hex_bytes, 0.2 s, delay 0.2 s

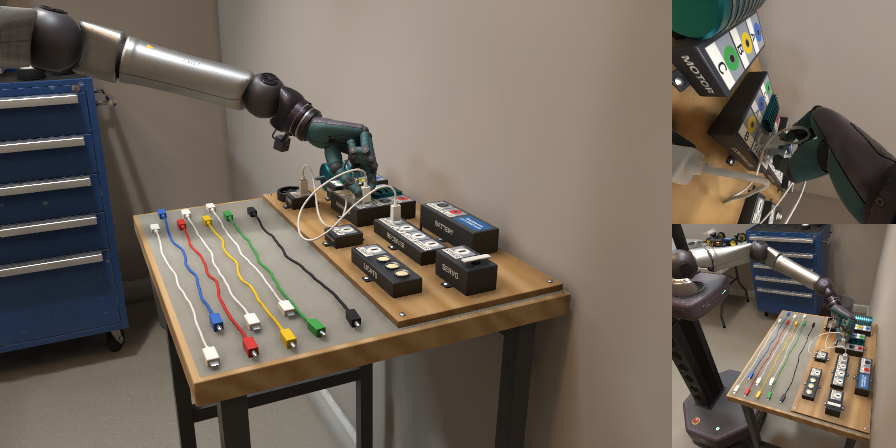R 41 303 1007, 31 69 -66, 94 -10 33, 1, tips 15 35 124, 16 58 126, 6 45 63, -10 43 56, -22 42 51. Base. Camera 1190, -1 34 94, 100 2 0

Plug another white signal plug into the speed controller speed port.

7FF8058087FF8127FAF207ED78481D7F287781B800800800800800800800800800800800800
